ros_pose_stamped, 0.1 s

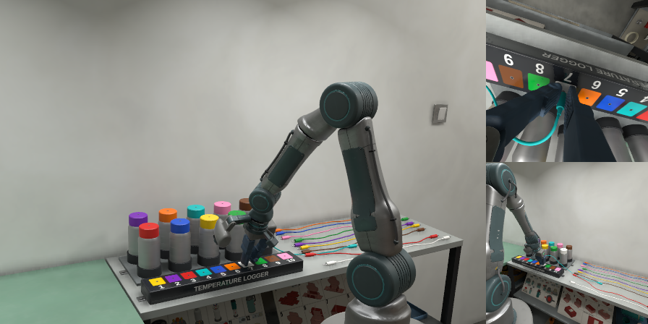R 494 3 60, 37 -9 -93, 24 97 0, 11. Base. Camera -544 979 691, 72 -66 -22, -67 -74 3
pose: {position: {x: 0.4939, y: 0.0035, z: 0.0595}, orientation: {x: 0.118, y: 0.974, z: -0.021, w: 0.190}}
gripper: {position: 0.0108}
base: {forward: 0.0000, left: 0.0000, turn_left: 0.000}

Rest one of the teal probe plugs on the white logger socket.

pose: {position: {x: 0.4937, y: 0.0036, z: 0.0580}, orientation: {x: 0.118, y: 0.975, z: -0.020, w: 0.189}}
gripper: {position: 0.0258}
